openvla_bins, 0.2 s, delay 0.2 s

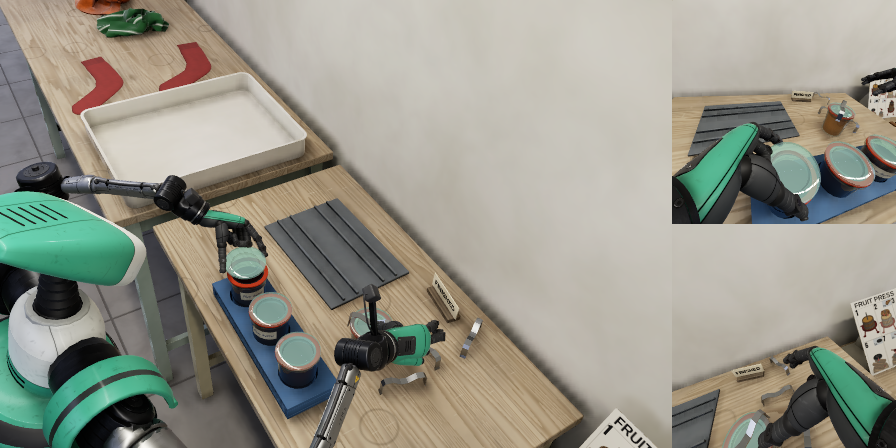R 140 204 1257, -1 -3 100, 100 5 1, 96, tips 15 -12 123, 24 105 124, 7 107 125, -10 40 66, -21 39 60. L -209 80 1441, 32 94 7, -85 32 -42, 63, tips 15 8 124, 15 -96 126, 6 -45 62, -10 -43 56, -22 -42 51. Base. Camera 1186, 5 -74 -68

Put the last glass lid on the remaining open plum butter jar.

128 128 128 128 128 128 255 128 128 128 128 128 128 128 128 128 128 128 128 128 128 128 130 132 130 129 126 130 128 128 128 128 128 128 128 128 128 128 128 128 128 128 128 128 128 128 128
